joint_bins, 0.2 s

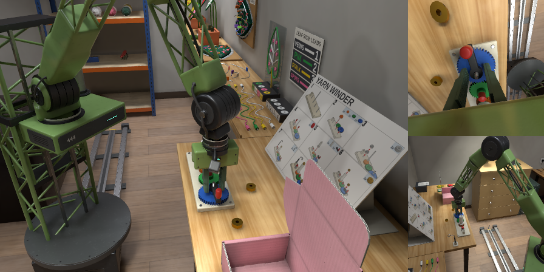R joints 7 39 110 -1 31 40, 799 -93 36, 0 -1 -100, -73 -68 1, 32. Torso joints 585. Base. Camera 1128 -697 580, -45 75 -48, 86 51 0

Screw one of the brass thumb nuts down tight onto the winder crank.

128 127 128 128 129 128 93 128 128 128 128
